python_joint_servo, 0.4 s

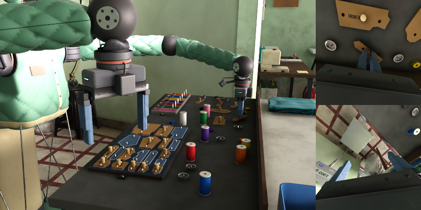R joints 110 60 -103 83 -81 96 -131, 842 -541 1041, 0 0 -100, 45 89 0, 110. L joints 91 44 -97 78 91 -83 38, 929 338 837, 0 0 -100, -5 100 0, 11. Torso joints 556. Camera 1152 -1035 1250, -40 88 -27, 91 41 -1
right.servo_j([1.921, 1.048, -1.792, 1.444, -1.412, 1.669, -2.287])
right.gripper.move(0.110)
left.servo_j([1.587, 0.761, -1.695, 1.365, 1.596, -1.453, 0.657])
left.gripper.move(0.011)
torso.move(0.556)

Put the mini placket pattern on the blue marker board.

right.servo_j([1.917, 1.049, -1.793, 1.446, -1.414, 1.664, -2.287])
left.servo_j([1.636, 0.756, -1.664, 1.413, 1.614, -1.523, 0.581])
left.gripper.move(0.000)
torso.move(0.559)
